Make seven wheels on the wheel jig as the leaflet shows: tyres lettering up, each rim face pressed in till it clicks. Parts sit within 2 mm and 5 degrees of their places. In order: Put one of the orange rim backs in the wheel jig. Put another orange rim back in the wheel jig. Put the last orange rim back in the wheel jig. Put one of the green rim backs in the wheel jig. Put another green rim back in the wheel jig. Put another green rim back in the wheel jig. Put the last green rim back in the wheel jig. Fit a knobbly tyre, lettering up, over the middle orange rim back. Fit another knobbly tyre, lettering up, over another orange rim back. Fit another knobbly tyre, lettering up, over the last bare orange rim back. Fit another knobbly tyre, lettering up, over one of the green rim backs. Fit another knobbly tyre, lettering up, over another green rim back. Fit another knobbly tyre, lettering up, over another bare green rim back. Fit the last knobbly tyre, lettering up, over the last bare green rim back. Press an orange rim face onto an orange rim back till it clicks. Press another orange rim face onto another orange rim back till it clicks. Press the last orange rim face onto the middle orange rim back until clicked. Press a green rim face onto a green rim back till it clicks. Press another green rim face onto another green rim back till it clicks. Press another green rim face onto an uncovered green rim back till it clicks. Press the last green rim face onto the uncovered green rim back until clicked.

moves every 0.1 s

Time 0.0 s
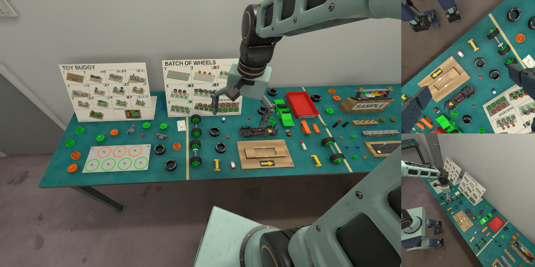C556 R530610337500600500407500536138e539500259

R500500500500500500460
R504500502500501500460
R510500504501503499460
R520500508502504499460
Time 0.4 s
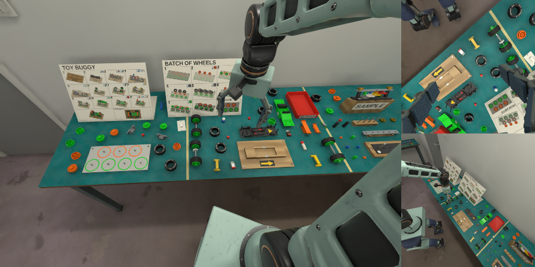C556 R533610338501600501408501539108e539500259

R529500512502504499460
R538500516502504499460
R545500519502505498460
R550500521502505498500
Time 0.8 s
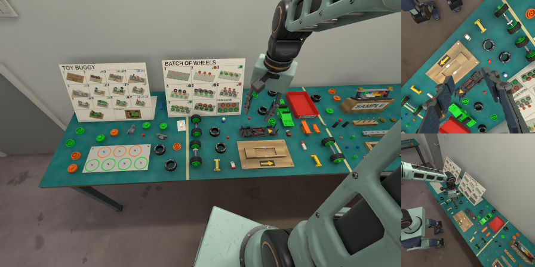C556 R550610345503600504411501545050e541501263

R550500521502504499500
R550500521502504499500
R550500521502504498500
R551500521502505498500
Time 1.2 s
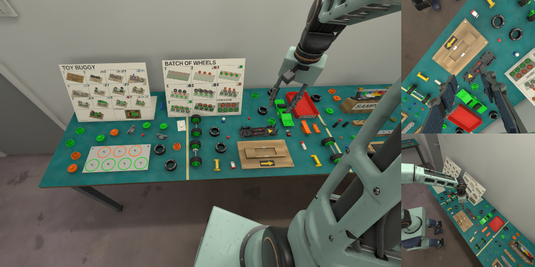C556 R573610355505600505414501551046e545503273

R550500521502505498500
R550500520502504498500
R550500520502504498500
R550500521503504498500
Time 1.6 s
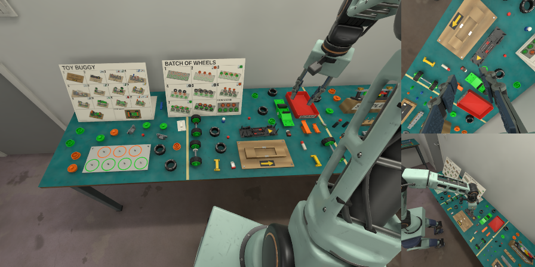C556 R595610364507600507418502556046e552509283

R550500521503504498500
R550499521502504498500
R550500521502505498500
R550503521503505498500
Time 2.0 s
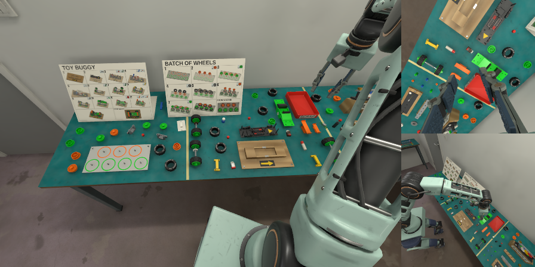C556 R617610373509599509422502562046e561517294

R549506521503504498500
R546515519503504498500
R541527517502504498500
R531539514502504498500
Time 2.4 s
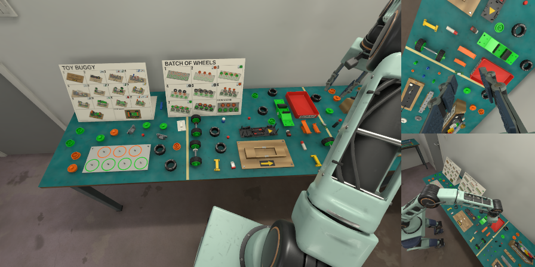C556 R636619381512599511426502567046e573530304

R519547510503504498500
R509552505503505498500
R503554502503505498500
R500555501502504498500
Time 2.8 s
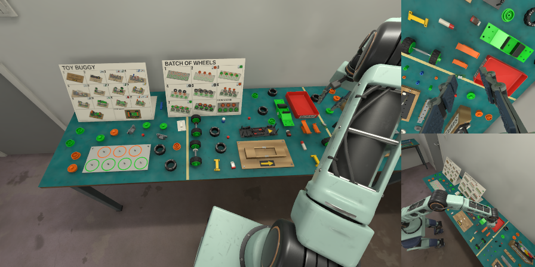C556 R640642382515598513430501572046e578540309

R499555500502504498500
R499550500502504498500
R499542500502504499500
R499530501502504499500
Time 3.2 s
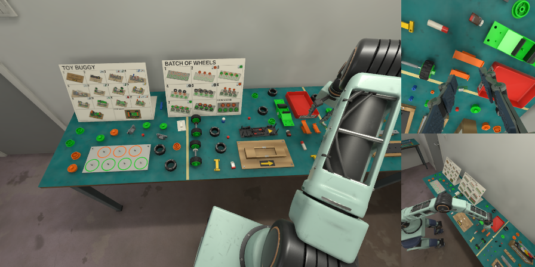C556 R640662382517597514435501576046e579548314

R499520500502503499500
R499510500501502499500
R500503500
hold
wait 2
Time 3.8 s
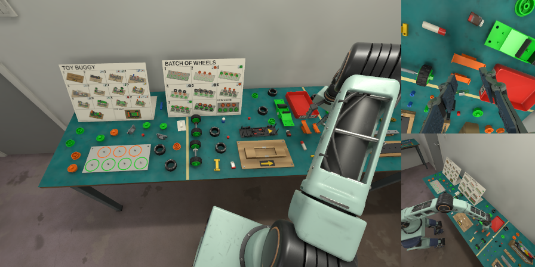C556 R639666382519597515437500577046e578550316

R500500500 B501498501
B503495503
B505492505
B507488507
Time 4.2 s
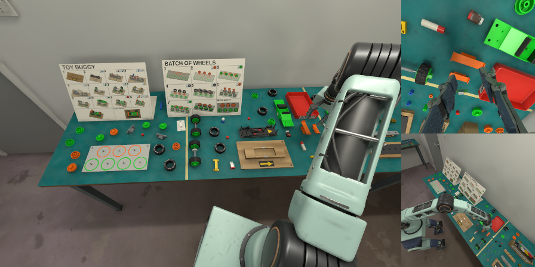C556 R639666382519597515437500577046e579550316

B509485509
B511482510
B513479512
B515476514
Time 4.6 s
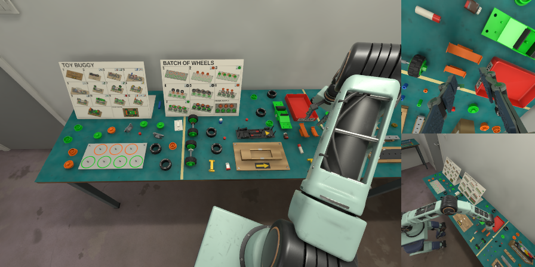C556 R640666382519597515437500577046e579550316

B516474515
B517472516
B518470517
B520467519
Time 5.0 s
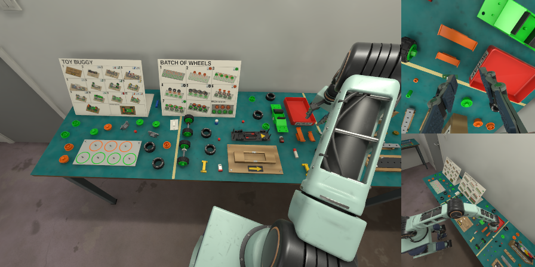C556 R640666382519597515437500577046e579550316

B521466520
B523464521
B523464521
B523463522
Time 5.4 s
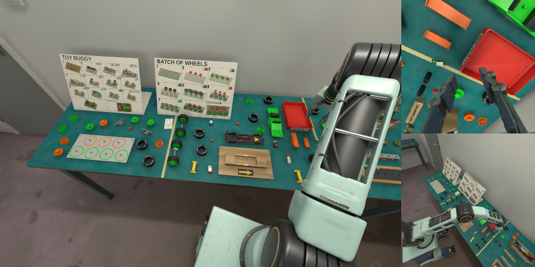C556 R639666382519597515437500577046e578550316

B523462522
B524461523
B524461523
B524462522
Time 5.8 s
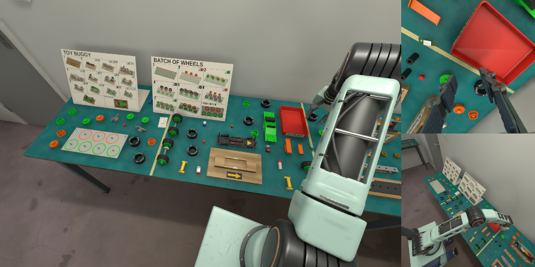C556 R639666382519597515437500577046e578550315

B524462522
B523463522
B522464521
B521466520
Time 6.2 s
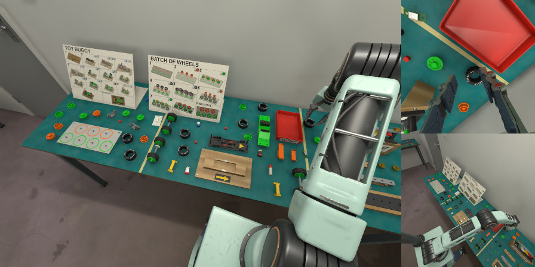C556 R639666382519597515437500577046e578550316

B521467519
B519469518
B518471517
B516474516
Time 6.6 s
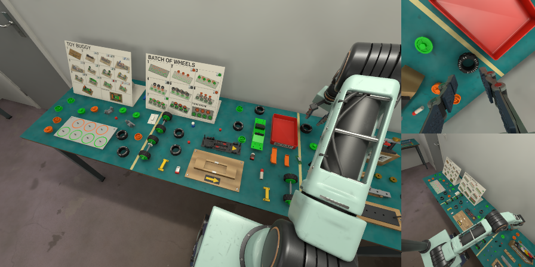C556 R639666382519597515437500577046e578550316

B515476514
B513478512
B511481510
B509485509
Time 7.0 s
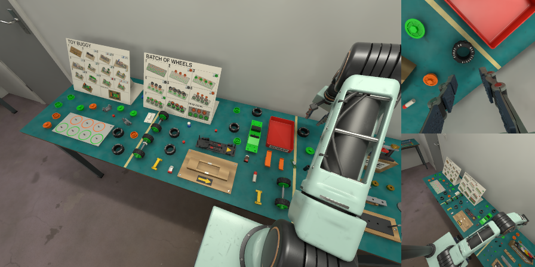C556 R639666382519597515437500577046e578550316

B508488508
B506491505
B503494503
hold
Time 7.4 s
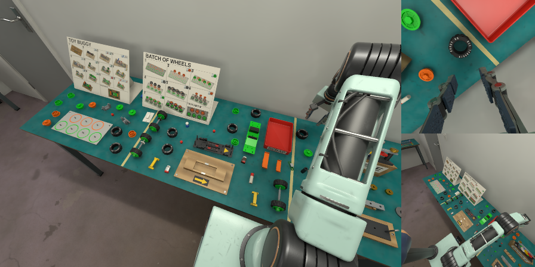C556 R639666382519597515437500577046e578550315

hold
hold
hold
R506500499
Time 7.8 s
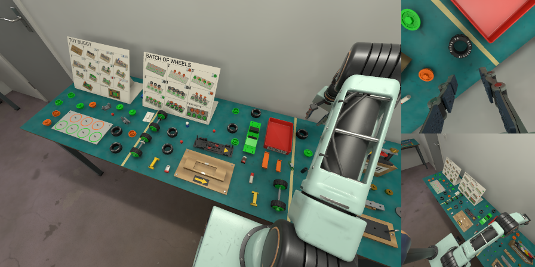C556 R639666382519597515437500577046e578550315

R512500498
R521500496
R528501495
R537502494
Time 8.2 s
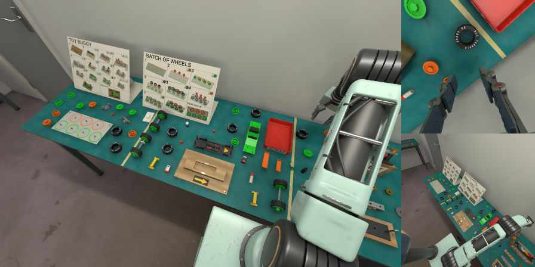C556 R648666381519597515437500577046e584554314

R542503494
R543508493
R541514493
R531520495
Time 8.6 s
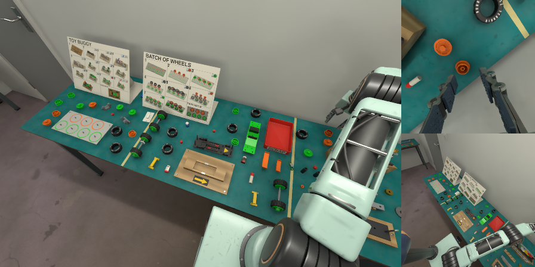C556 R666670378518597514437500577046e595566312

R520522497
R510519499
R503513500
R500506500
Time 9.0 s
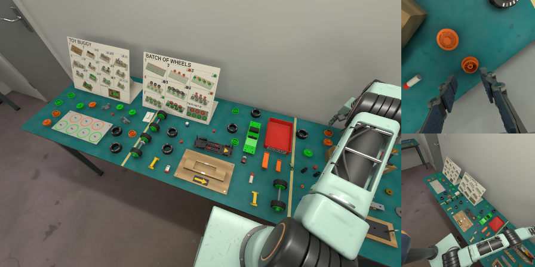C556 R672678377518597515437500577046e600576311

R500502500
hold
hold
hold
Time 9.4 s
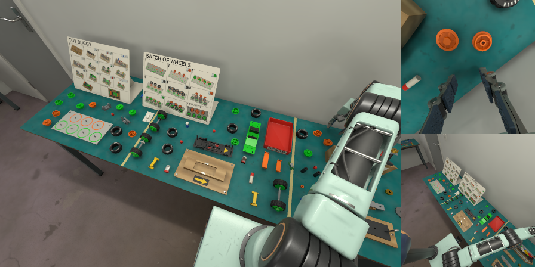C556 R672678377519597515437500577046e600576311

R495496500499498502500
R489494500498495503500
R479495500497493504500
R472500500496494504500
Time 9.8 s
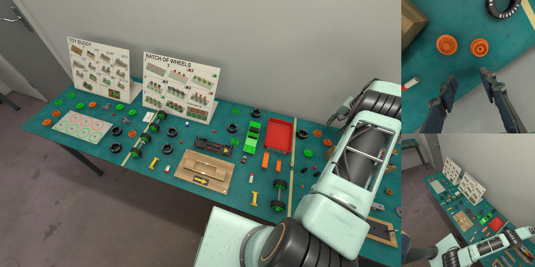C556 R667677377514598513432500573046e599574311

R477503500497495503500
R486506500498496502500
R495504499498498502500
R499502500499499501500
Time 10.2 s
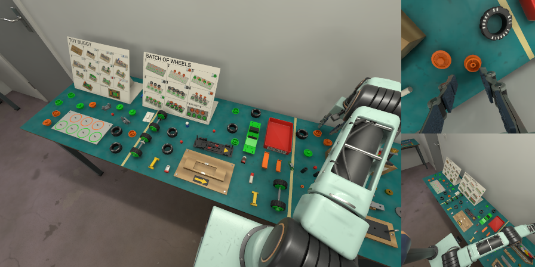C556 R660678377510599510428500569046e597573312

hold
hold
R494507502
R489513505
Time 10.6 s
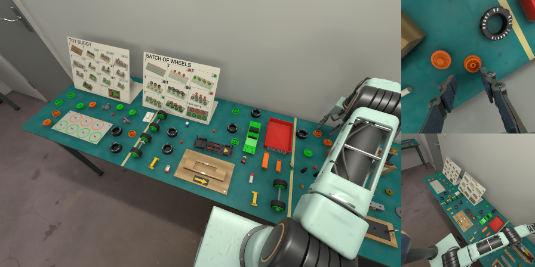C556 R659679377510599510428500569046e597573312

R490515505
R496513502
R499512500
R500512500
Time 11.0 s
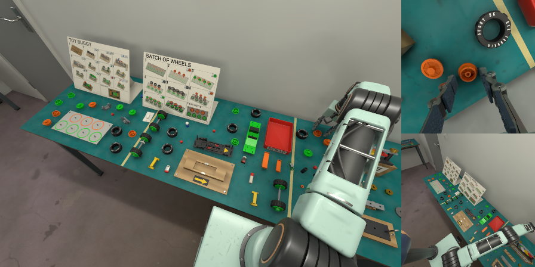C556 R656685379510599510428500569046e596576314

R500508500
hold
hold
hold
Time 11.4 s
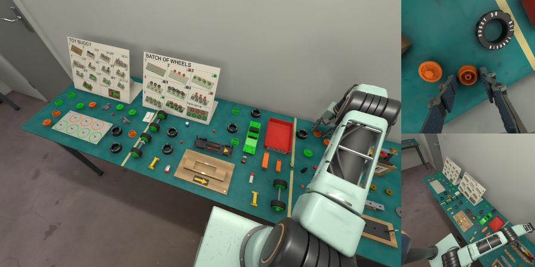C556 R656687379510599510428500569046e596578314

R500500501500499500478
hold
hold
hold
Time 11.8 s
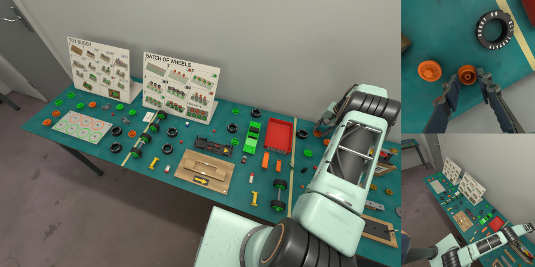C556 R656687379510599510427500568032e596578314

hold
hold
R500499499
R500493499
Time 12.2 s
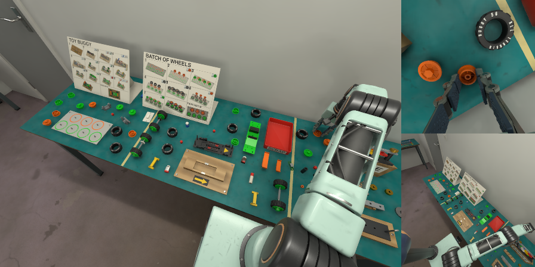C556 R656687379510599510427500568031e596578314

R500486500
R497475500
R493467498
R483461494
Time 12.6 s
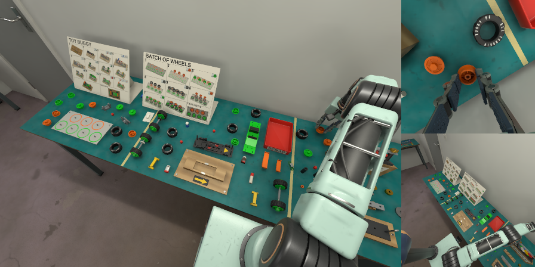C556 R655677378510599511427500568031e594568313

R472462490499501501500
R461471488
R453482485
R449493484
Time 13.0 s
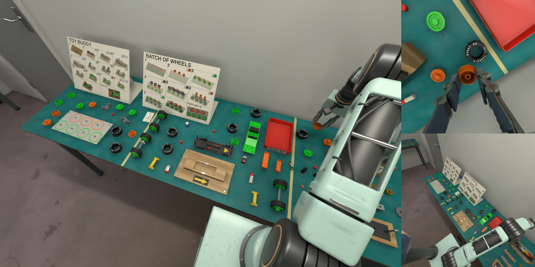C556 R639665373510599511428500569031e584546310

R448498484
R449500484
R449500484
R448500484
